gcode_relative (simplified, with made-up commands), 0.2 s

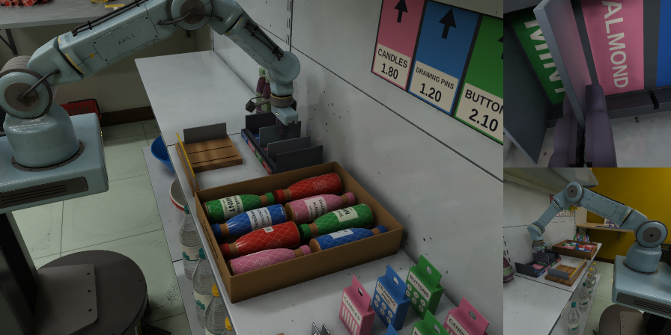R 694 6 71, 0 0 -100, 2 100 0, 3. Camera 232 -980 641, 29 79 -54, 94 -35 -1

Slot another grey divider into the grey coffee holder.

G91 G1 X0.1 Y0.0 Z-9.2 A0.0 B0.0 C0.0 S0.0
